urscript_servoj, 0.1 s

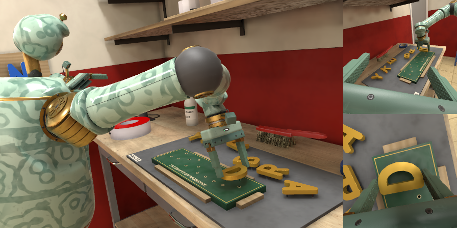R joints -40 117 37 116 -124 105 116, 408 -420 76, -8 -34 -94, -97 24 0, 81. L joints 21 46 24 143 -90 73 -55, 358 187 309, 39 -92 -7, -86 -34 -37, 110. Torso joints 304. Base. Camera -179 -872 420, 64 74 -23, 73 -67 -12
servoj([-0.6998, 2.0374, 0.6416, 2.0243, -2.1683, 1.8273, 2.0190]) # right
rq_move(67) # right
servoj([0.3621, 0.8046, 0.4160, 2.4902, -1.5703, 1.2816, -0.9637]) # left
rq_move(0) # left
set_torso([0.304])
set_base([0.000, 0.000, 0.0000])

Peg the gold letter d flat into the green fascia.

servoj([-0.7162, 2.0326, 0.6405, 2.0294, -2.1751, 1.8041, 2.0312]) # right
rq_move(90) # right
servoj([0.3614, 0.8045, 0.4177, 2.4907, -1.5697, 1.2823, -0.9639]) # left
set_base([0.000, 0.000, -0.0002])
